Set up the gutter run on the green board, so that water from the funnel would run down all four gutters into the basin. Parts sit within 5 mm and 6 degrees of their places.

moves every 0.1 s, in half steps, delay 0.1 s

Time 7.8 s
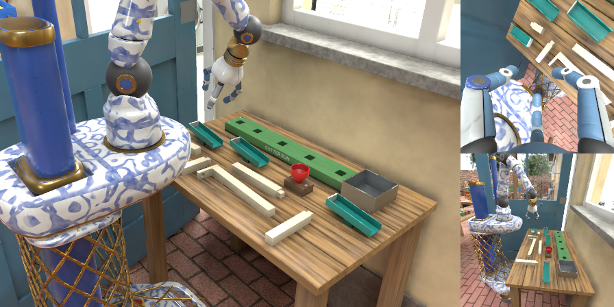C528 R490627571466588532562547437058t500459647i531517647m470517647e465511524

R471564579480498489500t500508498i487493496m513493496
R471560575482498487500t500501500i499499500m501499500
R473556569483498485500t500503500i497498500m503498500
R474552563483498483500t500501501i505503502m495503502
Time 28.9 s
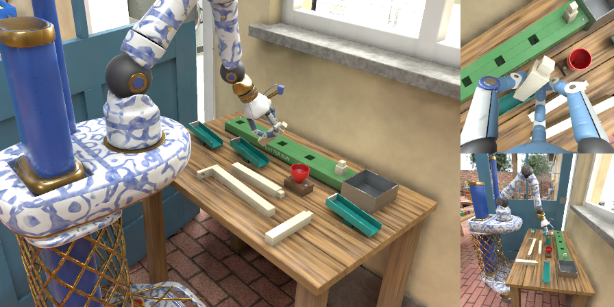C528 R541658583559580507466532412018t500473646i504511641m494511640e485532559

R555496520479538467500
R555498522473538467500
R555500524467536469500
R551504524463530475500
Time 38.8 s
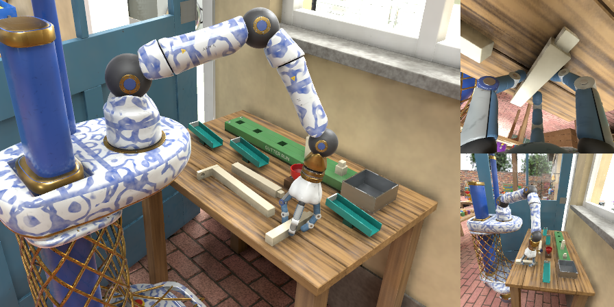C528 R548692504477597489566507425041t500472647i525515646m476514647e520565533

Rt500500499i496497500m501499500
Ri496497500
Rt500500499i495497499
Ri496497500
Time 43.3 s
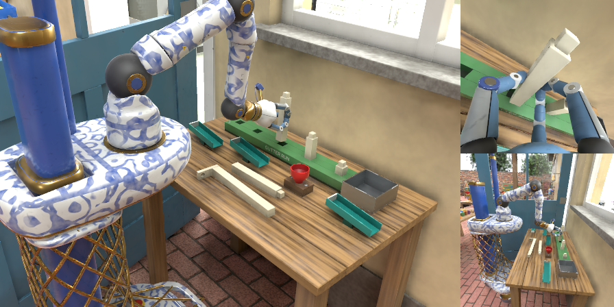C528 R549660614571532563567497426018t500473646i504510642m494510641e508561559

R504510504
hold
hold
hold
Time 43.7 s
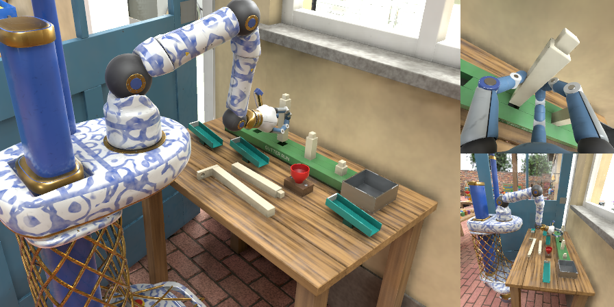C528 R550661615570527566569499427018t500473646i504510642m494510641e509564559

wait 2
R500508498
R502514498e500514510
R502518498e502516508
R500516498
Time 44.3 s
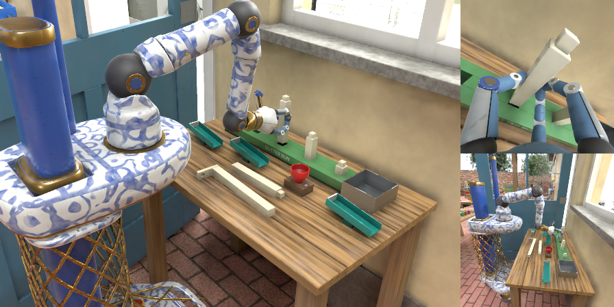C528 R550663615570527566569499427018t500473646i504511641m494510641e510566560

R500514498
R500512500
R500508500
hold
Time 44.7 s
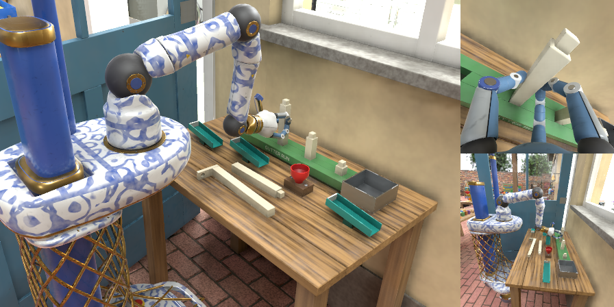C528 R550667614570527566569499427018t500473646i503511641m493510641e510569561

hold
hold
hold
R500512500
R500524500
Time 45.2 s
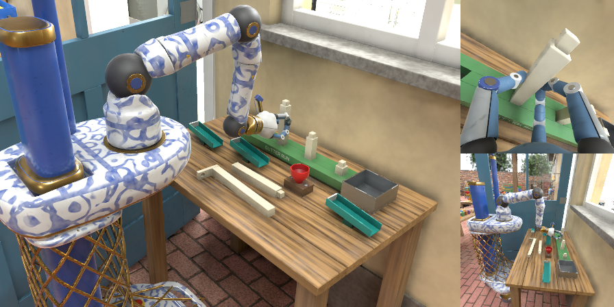C528 R550667614570527566569499427018t500473646i503511641m493510641e510570561

R500528500
R500524498t500526488i480484483m519485485
R498516498t500509497i493493495m507494496
Rt500499500i501500500m500500501
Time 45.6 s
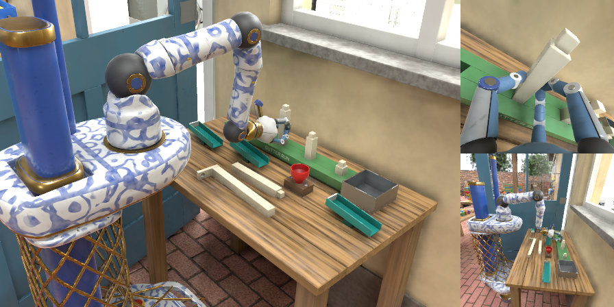C528 R550672614570527566569499427018t500473646i504511642m493511641e511575561

Rt500499500m499500500
Rt500499500i501501500m498501500
Rt500499499i501501499m498501499
Rt500495500i507503501m493503501
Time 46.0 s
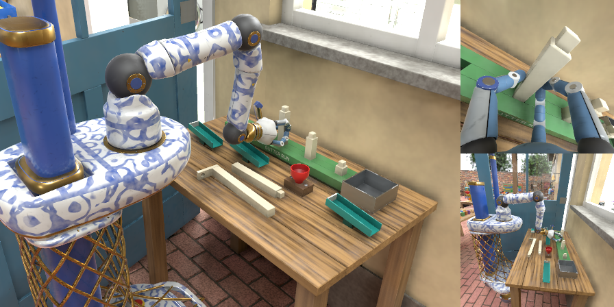C528 R550673614570527566569499427023t500470646i506512642m491512642e511575561

Rt500488500i522509503m483506503
Rt500491500i523506504m482505504
Rt500496500m486504503
Rt500502500i508500501m492502502
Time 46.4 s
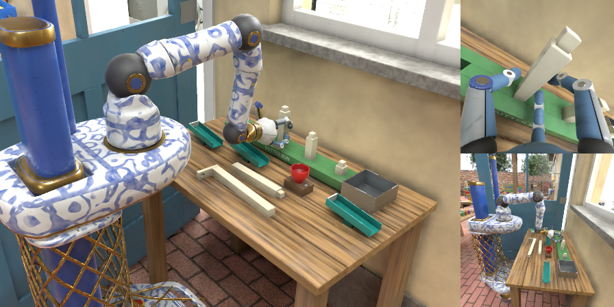C528 R550673614570527566569499427051t500460646i526518646m476517645e511575561

Rt500504500
Rm497500500
Rm498500500
hold
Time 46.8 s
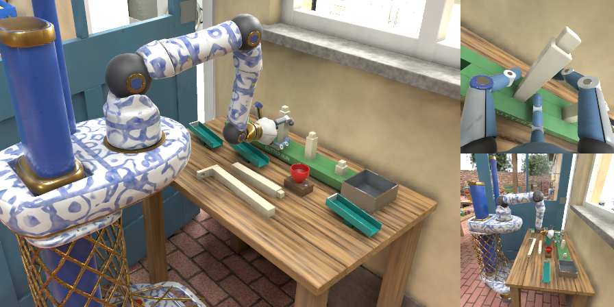C528 R550673614570527566569499427055t500463646i530518646m470518646e511575561

hold
R489498486
R475494471500500502500
R464490455498500508500
R462488447495500518500t500502500i500499500m501499500
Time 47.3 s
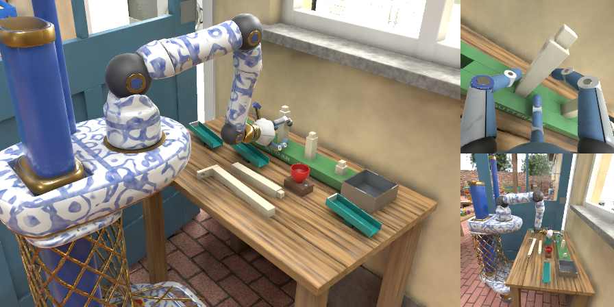C528 R547672610570528566569499427055t500463646i530518646m469518646e512572559

R468484441495504538500t500504499i495497499m505497499
R478482437496510556500t500501500i500500501m501500500e492398440
R482482439495518566500t500504499i495497499m506497499
R482488443495526568500t500499501i502501501m498501501
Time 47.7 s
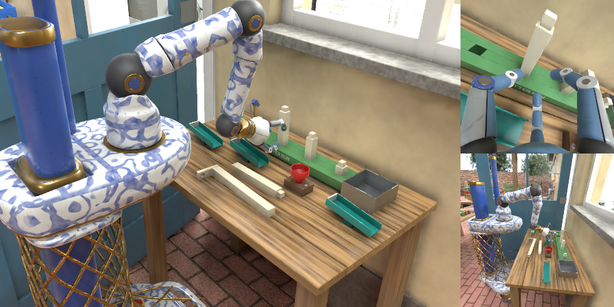C528 R541670600563546563565513425050t500466646i528516646m472516646e512560552

R482494449497534568500t500499501m498501501
R482498453497540566500
R482502455498544564500
R482506455498548562500
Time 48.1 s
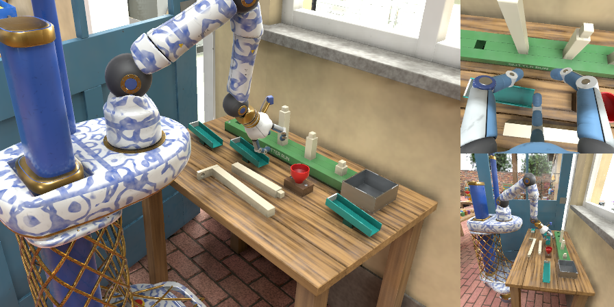C528 R537669587545575548529538412052t500465647i530517647m471517647e506542537

R482508451496552558500
R478510449494554556500
R476514447492558554500
R474518443492560552500
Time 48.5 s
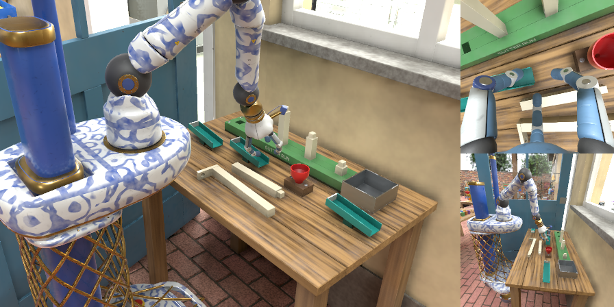C528 R532672577525591532479538410053t500465647i530517647m470517647e504537531

R472522443488560548500
R474524443486558544500
R480526457487548536500
R487526471487534526500
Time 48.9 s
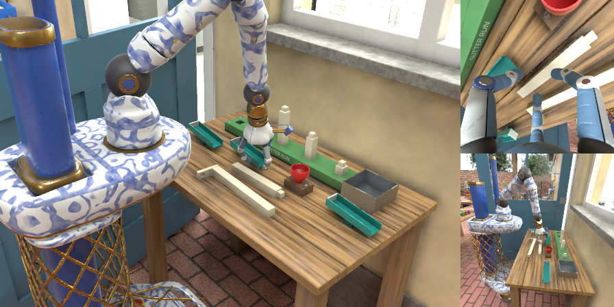C528 R526677565504598519434517427053t500465647i530517647m470517647e504538535

R495516486491518514500
hold
R500500500498500500500
hold
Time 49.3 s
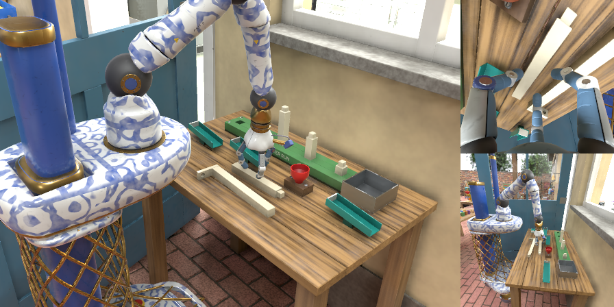C528 R524680562497599515424508435053t500465647i530517647m470517647e505540538

hold
hold
hold
R496518504
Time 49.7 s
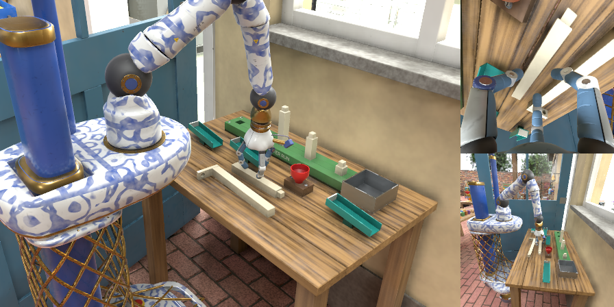C528 R524680562498599514425508435053t500465647i530517647m470517647e504540539

R494538508
R496546510
R498540508500502500500
R498534506
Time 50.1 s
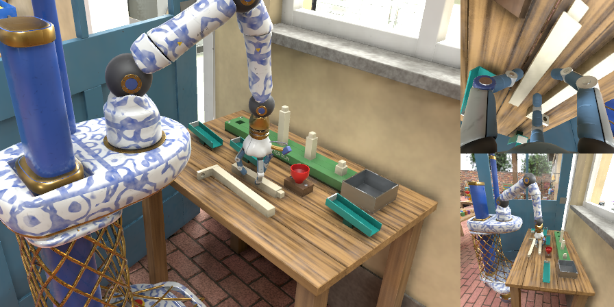C528 R523687564497599514425507435053t500465647i530517647m470517647e508545540

R498530504500500500500
R500518502
hold
hold
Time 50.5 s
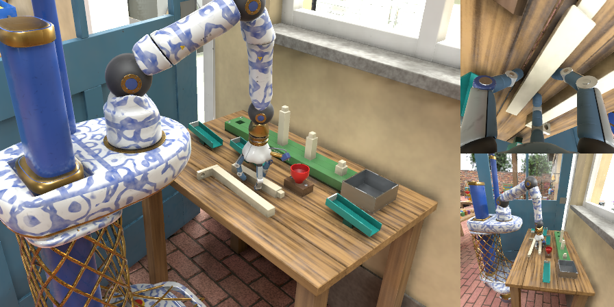C528 R523692564497599514424507435053t500465647i530517647m470517647e511551541

R500500500t500503500i497498500m503499500
Rt500505500i495497500m505497500
Rt500505500
Rt500505500i495497500m504497500
Rt500505500i495497500m504497500
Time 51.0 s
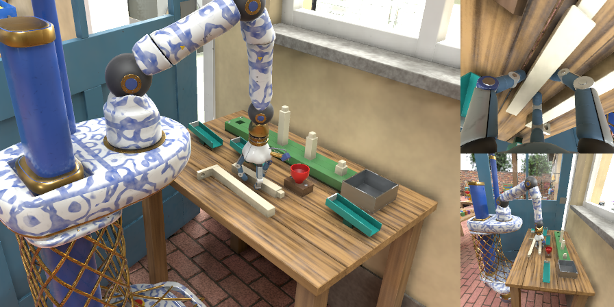C528 R523692564497599514424507435042t500471647i525514647m475514647e511551541

Rt500501500i495497500m505497500
Rt500499500i495497500m501500500
Ri495496500
Ri494496499
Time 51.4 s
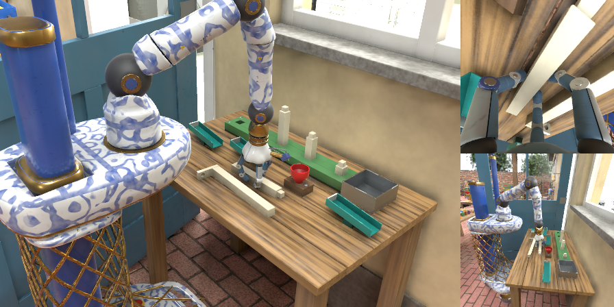C528 R523692564497599514424507435037t500470647i520512647m478513647e511551541

Ri497498499
Rt500515495i485491492m516490493
Rt500528487i472483480m530482481
R500498500t500535480i466477469m536478471
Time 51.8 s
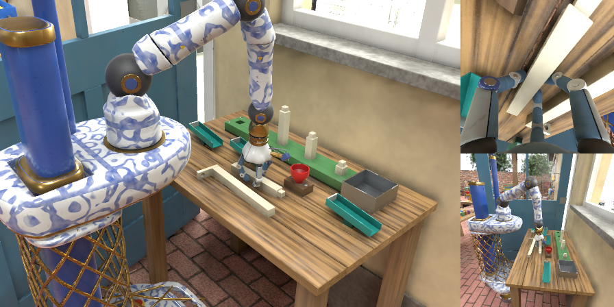C528 R523692564497599514424507435022t500472647i508511643m489511643e511551541

R500486500i473478474m526480477
R500472500t500536480i479478479m521480481
R500460500t500534481i479477479m520479481
R500454500i477478476m520478481
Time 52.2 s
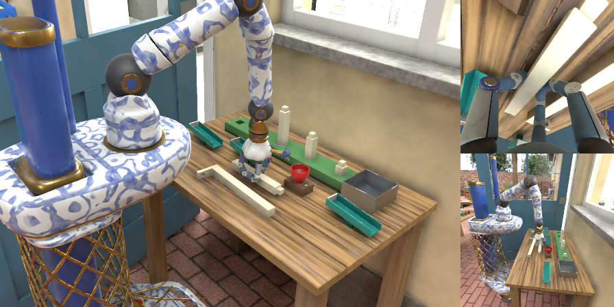C528 R523687564498599514424507435018t500473646i504511641m493511641e508546541

R498454500m523480478
R500460502i477478476
R500476500e488482496
Re498494494
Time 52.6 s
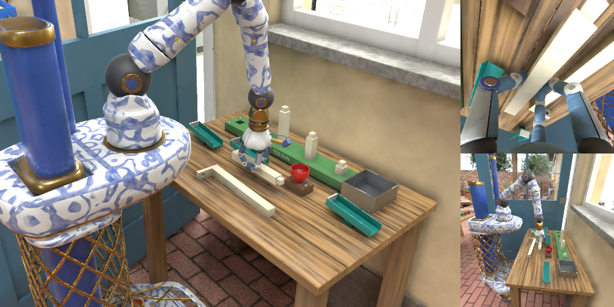C528 R523680564498599514424507435018t500473646i504511641m493511641e504540541

hold
hold
hold
R501478518502494496500
R503454538504486490500
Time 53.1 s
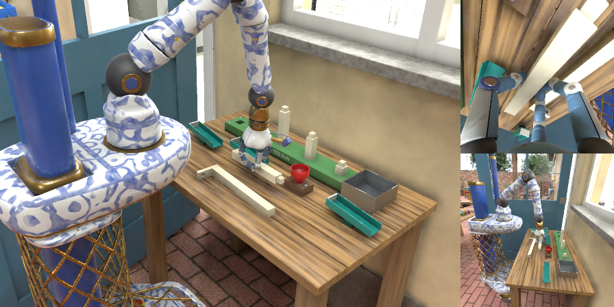C528 R523679564498599514425507435018t500473646i504511641m493511641e503539541

R502436562507476478500
R501432578509466464500
R501438584510460454500
R501448584510456450500
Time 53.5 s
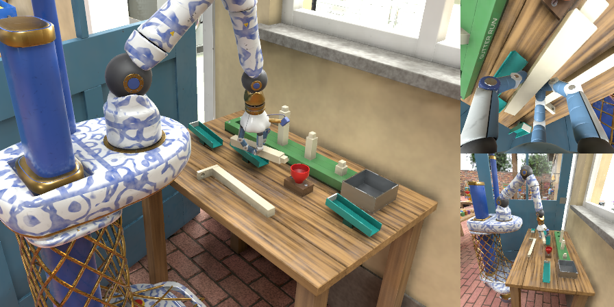C528 R524666578513597520442524422018t500473646i504511641m493511641e491529545

R501458584508456448500
R503462584506456446500
R503464586502458444500e450502564
R505466584502458442500e453512570
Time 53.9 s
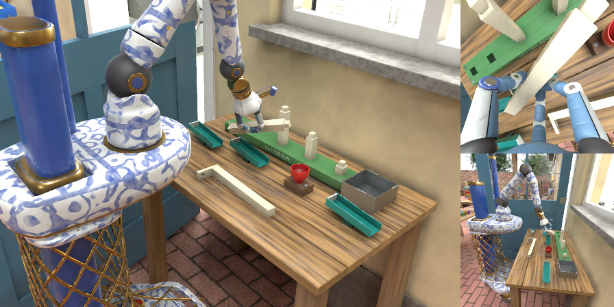C528 R525658594537588531476541412018t500473646i504511641m493511641e485527551

R507470584500460440500e461522571
R507476584500460440500e473534569
R507482584500462440500
R507486584500464438500
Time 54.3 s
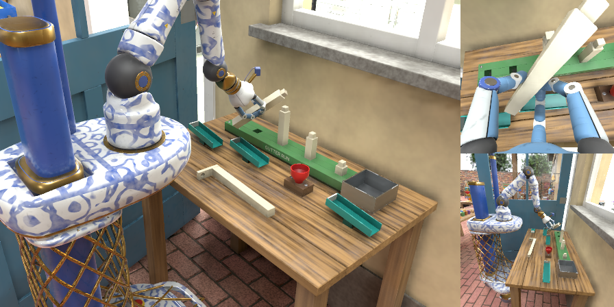C528 R527651615560564548526541412018t500473646i504511641m493511641e476533568

R509496582498468436500
R511506580498470436500
R509520574498474436500
R510532562498480440500
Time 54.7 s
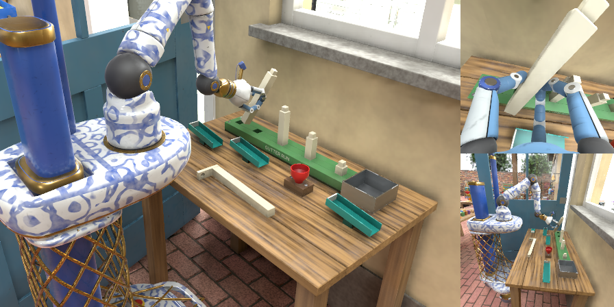C528 R528649632570535562559520422018t500473646i504511641m493511641e472550585

R506542542498486450500
R505542522497492464500e486594544
R504528506499498482500e491560524
R500512502500500494500
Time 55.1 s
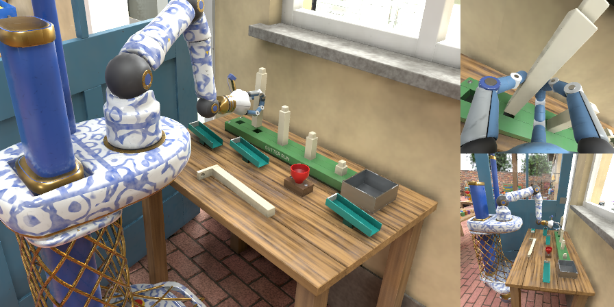C528 R529657640572514568569498428018t500473646i504511641m493511641e470568594

hold
hold
hold
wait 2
R500506496
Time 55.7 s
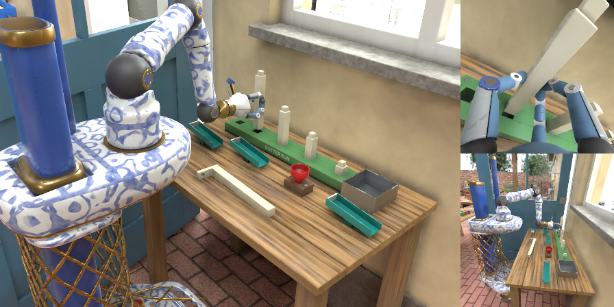C528 R529657640572513568569497427018t500473646i504511641m493511641e470569594

R498514494500498500500
R498516496
R500514498
R500514498
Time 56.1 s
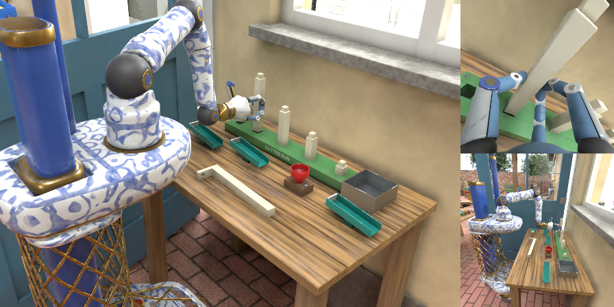C528 R529660640572513568569497428018t500473646i504511641m493511641e470572595

R500512498
R500508500
R500502500
hold
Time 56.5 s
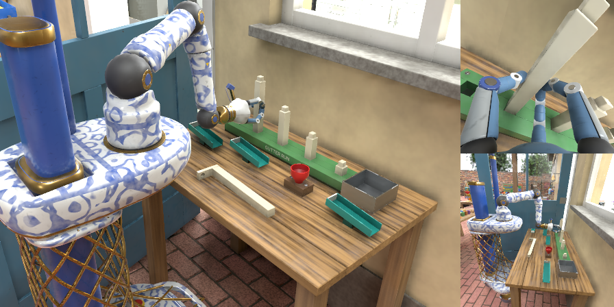C528 R529662640572513568569497428018t500473646i504511641m493511641e471573595

hold
hold
R500512500
R500524500
R500528500
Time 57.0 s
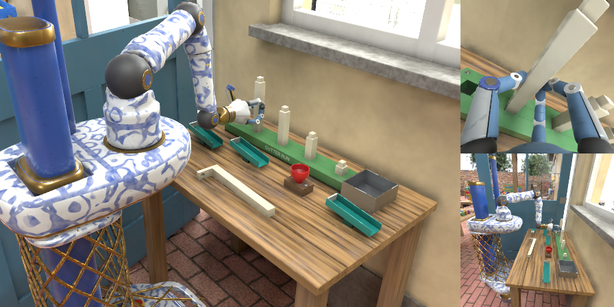C528 R529665640572513568569497428018t500473646i504511641m493511641e471576595

R500524498t500527487i481484483m519485485
R500514498t500510497i493493495m507494496
Rt500499500i501500500m500500501
R500502500t500499500i501500500m499501500
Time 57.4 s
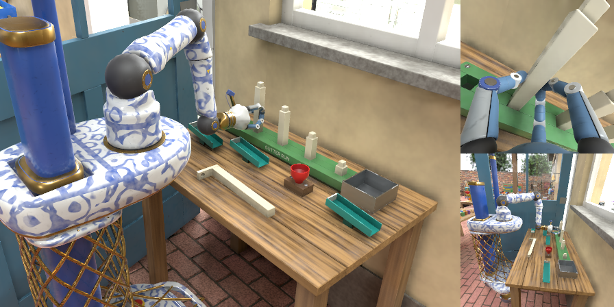C528 R529668639572513568569498428020t500472647i505512642m493511642e472579596

Rt500499500i501501500m498501500
Rt500499499i501501499m498501499
Rt500495500i508503501m493503501
Rt500488499i523509503m483506503
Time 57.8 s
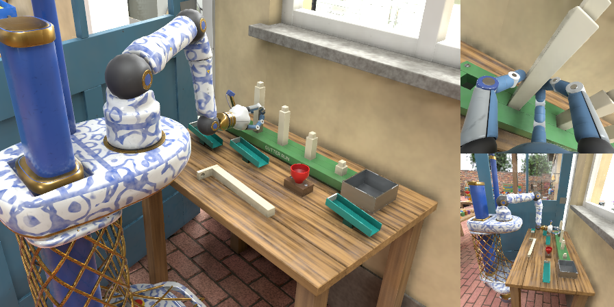C528 R529668639572513568569497428024t500469646i506513642m490512642e472579596

Rt500489500i523506504m482506504
Rt500495500m485504503
Rt500502501i508500502m491502502
Rt500504500i504500501
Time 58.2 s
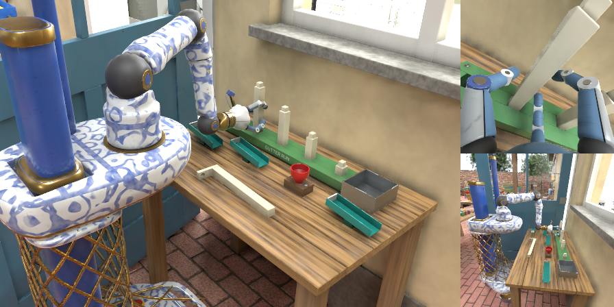C528 R529668639572513568569497428057t500460646i530519646m471518646e472579596

Rt500503500
hold
Rm499500500
hold
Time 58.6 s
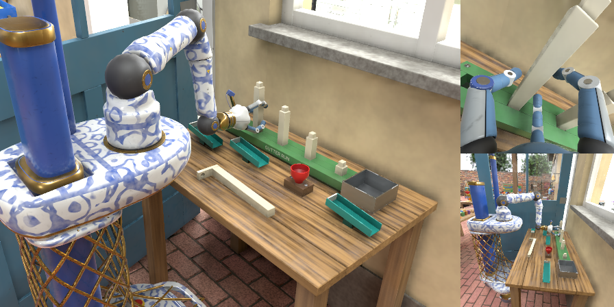C528 R529668639572513568569497428057t500463646i531519647m469519646e472579596

hold
hold
hold
hold
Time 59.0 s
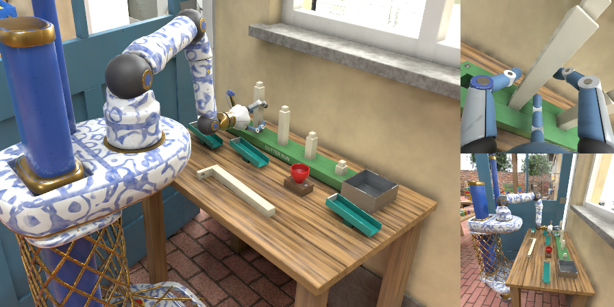C528 R529668639572513568569497428058t500463646i531519647m468519646e472579596

hold
R489498486
R477498469498500500500
R468494457490500500500e482482503
R468490453478500499500t500497500i503501500m497502500e476464501
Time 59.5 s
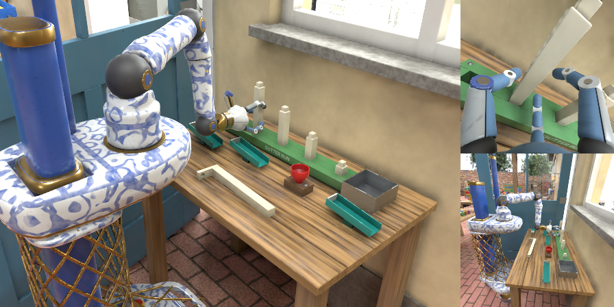C528 R526668635572514568569497428058t500463646i531519647m468519646e470577596

R478482455458498498500t500492500i508504500m492504500e468432495
R490476458442496500500t500487500i512506500m488506500
R495474462432492501500t500490500m491505500
R497478464430488503500
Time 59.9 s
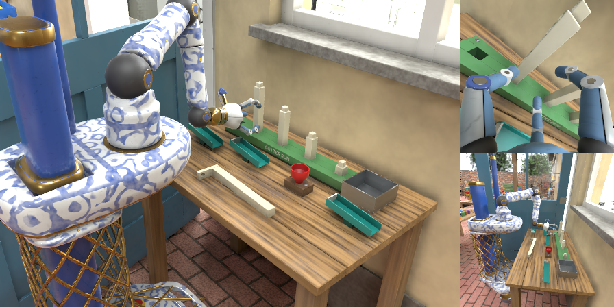C528 R522665627571531564570478433073t500455646i538522647m462522646e465565595

R497484464432486505500
R497488464434482507500
R497494464434476509500
R497500464436470512500
